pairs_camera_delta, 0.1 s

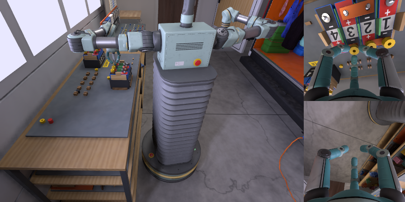R 548 -441 1319, -1 77 64, -98 -12 13, 34, tips 0 -25 146, 22 12 147, -22 12 147. L -282 -293 1224, -1 77 64, 29 61 -74, 26, tips 0 21 146, 18 -11 147, -18 -10 146. Base. Camera 729, 1 -77 -64

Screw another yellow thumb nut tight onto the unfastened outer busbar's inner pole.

R: position x=+0 y=+0 z=+0 grip=+1 thumb thumb_x=+0 thumb_y=+0 thumb_z=+0 index index_x=+0 index_y=+1 index_z=+0 middle middle_x=-1 middle_y=+0 middle_z=+0 | L: position x=+0 y=-1 z=-1 rotation rx=+0.2 ry=-21.5 rz=-17.8 index index_x=+0 index_y=+0 index_z=+0 middle middle_x=+0 middle_y=+0 middle_z=+0 | base forward=+0 left=+0 turn_left=+0.0
